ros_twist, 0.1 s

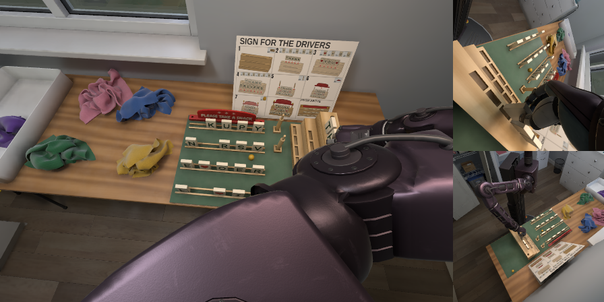R 134 -450 185, 15 -42 -90, 60 76 -25, 8, tips 13 31 105, 19 52 104, 3 52 104, -8 34 55, -18 33 50. Base. Head -32 64. Camera 101 -36 656, 37 -23 -90, -53 -85 0

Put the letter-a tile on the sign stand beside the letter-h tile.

twist: {linear: {x: 0.002, y: -0.010, z: -0.026}, angular: {x: -0.12, y: -0.03, z: 0.00}}
gripper: {position: 0.000}
thumb: {thumb_x: 0.000, thumb_y: 0.000, thumb_z: 0.000}
index: {index_x: 0.000, index_y: 0.000, index_z: 0.000}
middle: {middle_x: 0.000, middle_y: 0.000, middle_z: 0.000}
ring: {ring_x: 0.000, ring_y: 0.000, ring_z: 0.000}
little: {little_x: 0.000, little_y: 0.000, little_z: 0.000}
cmd_vel: {linear: {x: 0.000, y: 0.000}, angular: {z: 0.00}}
head: {pan: 0.00, tilt: 0.00}
